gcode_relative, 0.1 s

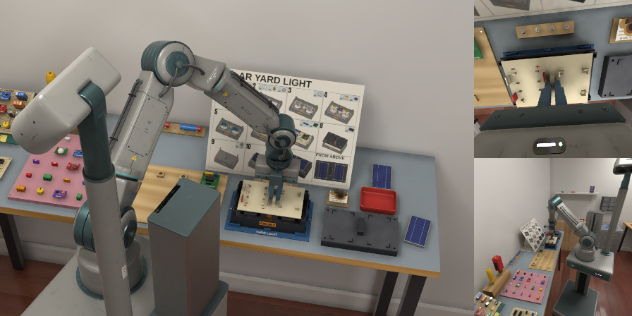R -152 -445 76, 0 1 -100, -95 -31 0, 7. Base. Camera -643 791 1453, 32 -65 -69, -88 -47 3

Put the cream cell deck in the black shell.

G91 G1 X-0.1 Y-0.1 Z-2.4 A0.0 B0.0 C0.0 S0.0
